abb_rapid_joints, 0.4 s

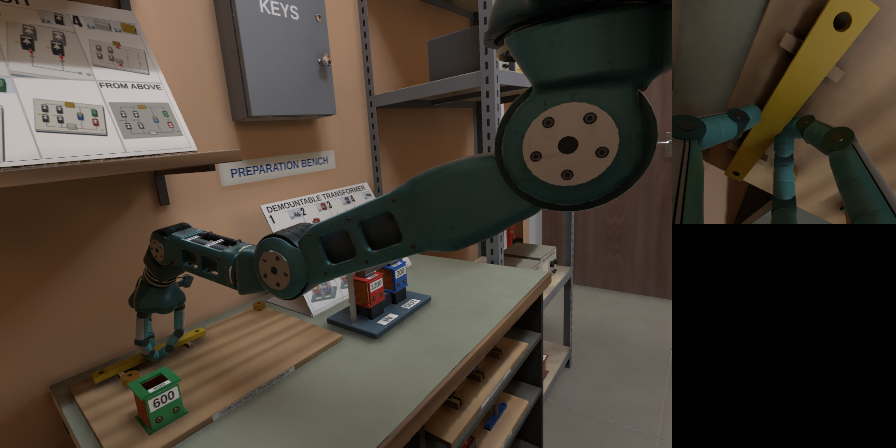R joints -7 62 38 -2 -53 -164, 756 102 853, 12 16 -98, -99 10 -11, 13, tips 0 -32 151, 5 3 152, -5 3 152. Torso joints 552. Base. Camera 30 383 1203, 63 -75 -20, -78 -62 -11
MoveAbsJ [-7.1,62.4,37.8,-2.2,-53.2,-163.7], vmax, fine, tool0;
g_MoveTo 12.6;
Set_thumb [0.0,-31.8,151.4];
Set_index [5.1,3.0,152.2];
Set_middle [-5.3,3.1,151.6];
Set_torso [552.3];
Set_base [0.0,0.0,0.0];

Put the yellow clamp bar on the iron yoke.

MoveAbsJ [-7.2,63.2,41.7,-2.1,-57.9,-163.9], vmax, fine, tool0;
g_MoveTo 26.1;
Set_thumb [0.0,-7.6,141.4];
Set_index [-25.2,-14.7,125.7];
Set_middle [23.8,-13.4,126.4];
